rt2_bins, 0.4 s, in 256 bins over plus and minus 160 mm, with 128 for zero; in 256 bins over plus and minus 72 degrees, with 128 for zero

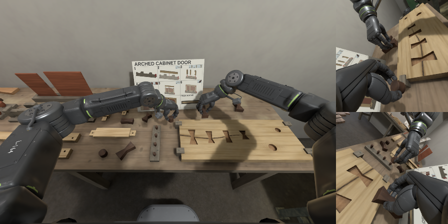R 548 -182 128, 0 0 -100, 1 100 0, 14, tips 12 25 105, 21 51 105, 5 52 105, -8 36 47, -18 34 44. L 511 -14 127, 0 0 -100, -50 87 0, 21, tips 14 -21 105, 20 -56 105, 6 -55 105, -8 -35 48, -18 -35 43. Base. Head 0 48. Camera 134 0 584, 67 0 -74, 0 -100 0

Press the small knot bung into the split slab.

0 80 120 127 128 128 124 255 128 128 128 128 128 128 128 128 128 128 128 128 128 128 128 128 121 128 128 128 128 234 128 128 128 128 128 128 128 128 128 128 128 128 128 128 128 128 128 128 128 128
